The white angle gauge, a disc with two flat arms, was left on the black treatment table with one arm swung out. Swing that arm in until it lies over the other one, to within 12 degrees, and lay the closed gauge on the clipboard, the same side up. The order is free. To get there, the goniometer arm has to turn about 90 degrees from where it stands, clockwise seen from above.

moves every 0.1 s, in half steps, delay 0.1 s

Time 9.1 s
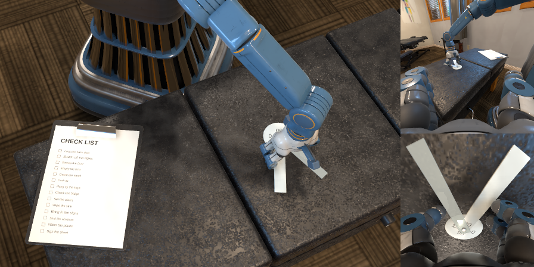C561 R556770391497600505407499464064t500456613i515544615m485541614e503673424 L570719511463507407407497536114t500572616i515429617m485429617e561652595

R496504495495510497500t500505497i500494497m500495497
R496504495495510497500t500505497i500495497m500495497
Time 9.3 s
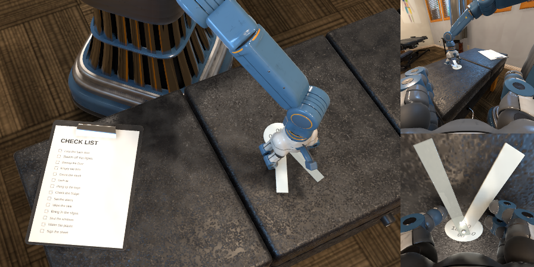C561 R556770391499600502405500468058t500459611i515541613m485539612e503672423 L570719511463507407407497536114t500572616i515429617m485429617e561652595

R496502495497510497500t500505497i500495497m500495497
R496502495497510499500t500505498i500495498m500496498
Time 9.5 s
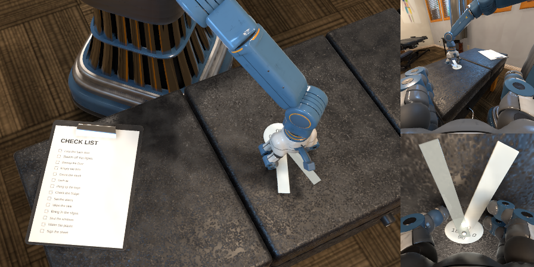C561 R556771390500600501404500471052t500462610i515538611m485536611e503671423 L570719511463507407407497536114t500572616i515429617m485429617e561652595

R498502494498510501500t500504499i500495499m500496499
R498502494500510500500t500504499i500495499m500495500
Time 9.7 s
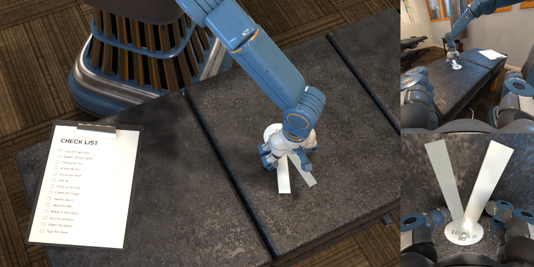C561 R555771390500600500403500475047t500465608i515535610m485534609e503671423 L570719511463507407407497536114t500572616i515429617m485429617e561652595

R496502495500510500500t500505500m500495500
R494502496500510500500t500505500i500494500m500495500
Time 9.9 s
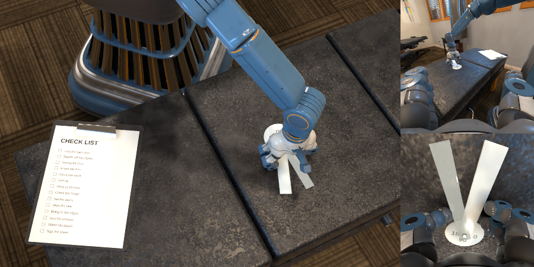C561 R555771389500600500402500479043t500467608i515533610m485531609e502671423 L570719511463507407407497536114t500572616i515429617m485429617e561652595

Rt500505500i500495500m500495500
Rt500505500i500495500m500495500
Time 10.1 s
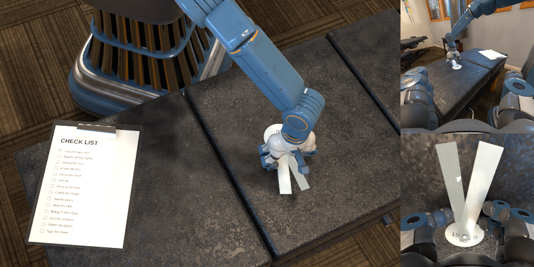C561 R555771389500600500402500482037t500470608i515530610m485529609e502671423 L570719511463507407407497536114t500572616i515429617m485429617e561652595

Rt500505500i500494500m500495500
Rt500505500i500494500m500495500
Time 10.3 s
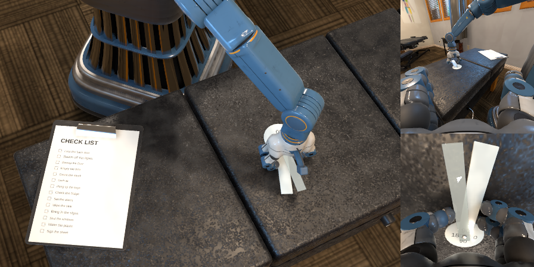C561 R555771389500600500402500482032t500472608i515528610m485526610e502671423 L570719511463507407407497536114t500572616i515429617m485429617e561652595

Rt500505500i500494500m500495500
Rt500505500i500494499m500495500
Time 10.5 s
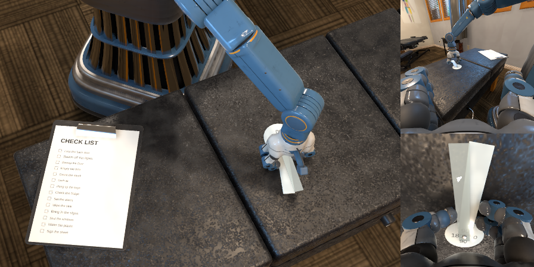C561 R555771389500600500402500482027t500475608i515525610m485524610e502671423 L570719511463507407407497536114t500572616i515429617m485429617e561652595

Rt500505500i500494499m500495499
Rt500505500i500494499m500495499
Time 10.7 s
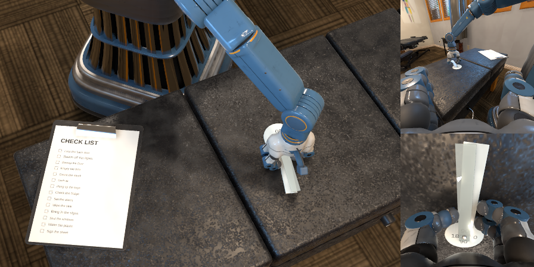C561 R555772389500600500402500482021t500478608i515521610m485521610e502671423 L570719511463507407407497536114t500572616i515429617m485429617e561652595

Rt500505500i500495500m500495500
Rt500505500i500500499m500499500
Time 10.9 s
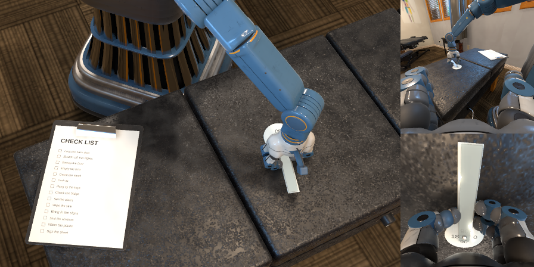C561 R555771389500600500402500482017t500480608i515520610m485519610e502671423 L570719511463507407407497536114t500572616i515429617m485429617e561652595

Rt500502498i500497498m500498498
Rt500505496i500494496m500495496
